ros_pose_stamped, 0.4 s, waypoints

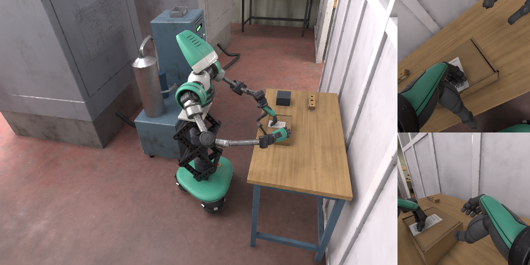R 607 -185 168, 2 78 -63, 85 32 42, 50, tips 15 15 125, 21 79 126, 4 79 125, -12 80 122, -28 82 109. L 515 -23 101, -14 -13 -98, -99 -1 15, 86, tips 9 26 117, 21 -74 124, 4 -76 124, -12 -79 121, -28 -82 109. Base. Camera 610 -1593 1302, -29 72 -63, 95 30 -9
right_pose: {position: {x: 0.6075, y: -0.1849, z: 0.1680}, orientation: {x: -0.442, y: -0.787, z: -0.380, w: 0.200}}
right_gripper: {position: 0.0499}
right_thumb: {thumb_x: 0.0151, thumb_y: 0.0145, thumb_z: 0.1247}
right_index: {index_x: 0.0211, index_y: 0.0795, index_z: 0.1257}
right_middle: {middle_x: 0.0043, middle_y: 0.0795, middle_z: 0.1249}
right_ring: {ring_x: -0.0123, ring_y: 0.0799, ring_z: 0.1219}
right_little: {little_x: -0.0279, little_y: 0.0818, little_z: 0.1092}
left_pose: {position: {x: 0.5151, y: -0.0229, z: 0.1010}, orientation: {x: 0.709, y: -0.698, z: -0.007, w: 0.095}}
left_gripper: {position: 0.0856}
left_thumb: {thumb_x: 0.0087, thumb_y: 0.0256, thumb_z: 0.1166}
left_index: {index_x: 0.0212, index_y: -0.0736, index_z: 0.1245}
left_middle: {middle_x: 0.0044, middle_y: -0.0763, middle_z: 0.1240}
left_ring: {ring_x: -0.0123, ring_y: -0.0793, ring_z: 0.1211}
left_little: {little_x: -0.0275, little_y: -0.0817, little_z: 0.1089}
base: {forward: 0.0000, left: 0.0000, turn_left: 0.000}

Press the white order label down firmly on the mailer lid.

right_pose: {position: {x: 0.6074, y: -0.1849, z: 0.1679}, orientation: {x: -0.442, y: -0.787, z: -0.380, w: 0.200}}
right_gripper: {position: 0.0504}
right_thumb: {thumb_x: 0.0157, thumb_y: 0.0146, thumb_z: 0.1247}
right_index: {index_x: 0.0211, index_y: 0.0792, index_z: 0.1256}
right_middle: {middle_x: 0.0043, middle_y: 0.0789, middle_z: 0.1253}
right_ring: {ring_x: -0.0122, ring_y: 0.0802, ring_z: 0.1219}
right_little: {little_x: -0.0277, little_y: 0.0815, little_z: 0.1089}
left_pose: {position: {x: 0.5144, y: -0.0182, z: 0.1133}, orientation: {x: 0.709, y: -0.698, z: -0.010, w: 0.097}}
left_gripper: {position: 0.0855}
left_thumb: {thumb_x: 0.0086, thumb_y: 0.0261, thumb_z: 0.1163}
left_index: {index_x: 0.0213, index_y: -0.0743, index_z: 0.1250}
left_middle: {middle_x: 0.0043, middle_y: -0.0772, middle_z: 0.1250}
left_ring: {ring_x: -0.0123, ring_y: -0.0801, ring_z: 0.1214}
left_little: {little_x: -0.0276, little_y: -0.0819, little_z: 0.1089}
base: {forward: 0.0001, left: 0.0000, turn_left: -0.001}
